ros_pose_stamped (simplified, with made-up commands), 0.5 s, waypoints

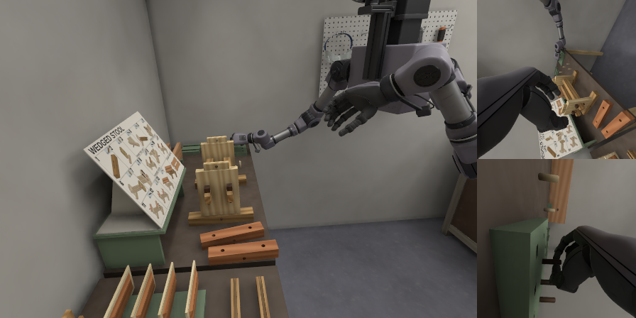R 490 -650 850, 21 -87 -44, 96 9 27, 0, tips 15 35 108, 21 54 110, 5 44 68, -11 40 60, -27 38 54. L 525 277 1204, 67 -25 -70, 35 94 0, 46, tips 15 -16 124, 23 -77 125, 5 -77 125, -14 -78 122, -35 -78 109. Base. Camera 1017 775 1416, -34 -85 -40, -92 39 -5
right_pose: {position: {x: 0.4903, y: -0.6504, z: 0.8504}, orientation: {x: 0.622, y: 0.579, z: -0.259, w: 0.460}}
right_gripper: {position: 0.0000}
right_thumb: {thumb_x: 0.0154, thumb_y: 0.0349, thumb_z: 0.1081}
right_index: {index_x: 0.0215, index_y: 0.0539, index_z: 0.1095}
right_middle: {middle_x: 0.0050, middle_y: 0.0439, middle_z: 0.0675}
right_ring: {ring_x: -0.0114, ring_y: 0.0402, ring_z: 0.0600}
right_little: {little_x: -0.0272, little_y: 0.0379, little_z: 0.0545}
left_pose: {position: {x: 0.5246, y: 0.2774, z: 1.2042}, orientation: {x: 0.166, y: 0.907, z: -0.068, w: 0.380}}
left_gripper: {position: 0.0463}
left_thumb: {thumb_x: 0.0148, thumb_y: -0.0160, thumb_z: 0.1243}
left_index: {index_x: 0.0232, index_y: -0.0772, index_z: 0.1255}
left_middle: {middle_x: 0.0050, middle_y: -0.0774, middle_z: 0.1252}
left_ring: {ring_x: -0.0135, ring_y: -0.0778, ring_z: 0.1216}
left_little: {little_x: -0.0345, little_y: -0.0778, little_z: 0.1092}
base: {forward: 0.0000, left: 0.0000, turn_left: 0.000}

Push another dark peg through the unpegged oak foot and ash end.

right_pose: {position: {x: 0.4938, y: -0.6485, z: 0.8917}, orientation: {x: 0.630, y: 0.578, z: -0.249, w: 0.456}}
right_gripper: {position: 0.0005}
right_thumb: {thumb_x: 0.0165, thumb_y: 0.0391, thumb_z: 0.1062}
right_index: {index_x: 0.0215, index_y: 0.0501, index_z: 0.1073}
right_middle: {middle_x: 0.0050, middle_y: 0.0439, middle_z: 0.0635}
right_ring: {ring_x: -0.0115, ring_y: 0.0419, ring_z: 0.0562}
right_little: {little_x: -0.0274, little_y: 0.0395, little_z: 0.0512}
left_gripper: {position: 0.0462}
left_thumb: {thumb_x: 0.0149, thumb_y: -0.0159, thumb_z: 0.1243}
left_index: {index_x: 0.0233, index_y: -0.0770, index_z: 0.1255}
left_middle: {middle_x: 0.0050, middle_y: -0.0777, middle_z: 0.1249}
left_ring: {ring_x: -0.0133, ring_y: -0.0778, ring_z: 0.1217}
left_little: {little_x: -0.0342, little_y: -0.0773, little_z: 0.1096}
base: {forward: 0.0001, left: 0.0002, turn_left: 0.000}
